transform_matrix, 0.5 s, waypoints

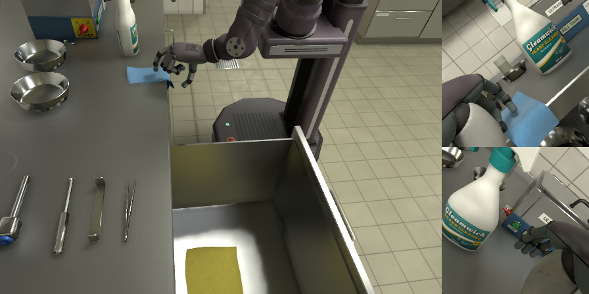R 555 105 1001, 0 0 -100, 100 0 0, 114, tips 15 -24 137, 21 109 141, 4 109 141, -13 110 136, -28 111 118. L 511 382 884, 47 -11 -87, -85 21 -49, 52, tips 15 5 139, 15 -89 140, 7 -35 80, -9 -32 70, -22 -32 63. Camera 512 1206 1444, -14 -67 -73, -99 14 7
right matrix: 0.000 1.000 0.000 0.555 1.000 0.000 -0.002 0.105 -0.002 0.000 -1.000 1.001; gripper: 0.114; thumb: 0.015 -0.024 0.137; index: 0.021 0.109 0.141; middle: 0.004 0.109 0.141; ring: -0.013 0.110 0.136; little: -0.028 0.111 0.118
left matrix: -0.238 -0.849 0.472 0.511 -0.971 0.210 -0.112 0.382 -0.004 -0.485 -0.874 0.884; gripper: 0.052; thumb: 0.015 0.005 0.139; index: 0.015 -0.089 0.140; middle: 0.007 -0.035 0.080; ring: -0.009 -0.032 0.070; little: -0.022 -0.032 0.063

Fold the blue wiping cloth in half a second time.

right matrix: -0.001 1.000 0.001 0.555 1.000 0.001 0.000 0.105 0.000 0.001 -1.000 1.001
left matrix: -0.239 -0.850 0.469 0.527 -0.971 0.209 -0.115 0.382 0.000 -0.483 -0.876 0.871; middle: 0.006 -0.035 0.080; little: -0.022 -0.031 0.062
